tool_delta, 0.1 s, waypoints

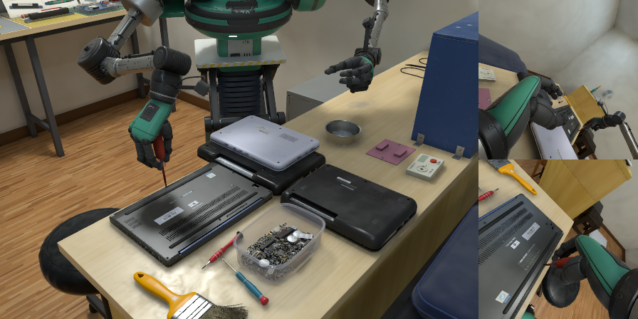R -188 495 830, 8 99 15, -64 16 -75, 9, tips 15 33 124, 23 58 125, 5 56 125, -10 43 56, -22 42 51. L 239 377 1042, -89 2 -46, -46 3 89, 42, tips 15 -18 124, 23 -75 126, 6 -75 125, -10 -40 66, -21 -39 60. Base. Camera 584, -1 51 86, 100 2 0

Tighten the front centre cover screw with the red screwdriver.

R501500503500499499491t503516495i498490496m501498499r500500500l500500500 L500500501500500500501t500500500i500500500m500500500r500500500l500500500 B500500500
